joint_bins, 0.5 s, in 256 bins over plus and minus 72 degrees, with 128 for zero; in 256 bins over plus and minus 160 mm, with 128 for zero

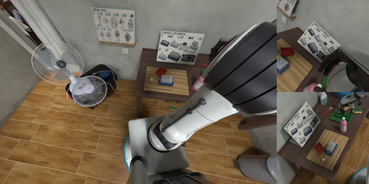R joints 62 0 104 17 66 -85, 408 -396 1102, 0 0 -100, 99 -16 0, 42, tips 21 31 177, 34 94 178, 9 96 178, -14 57 94, -30 55 85. Torso joints 487. Camera 7 144 1538, 50 -8 -86, -15 -99 0

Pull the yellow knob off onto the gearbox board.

103 113 135 115 116 170 39 128 133 128 128 123 128 128 127 128 128 129 128 128 128 128 128
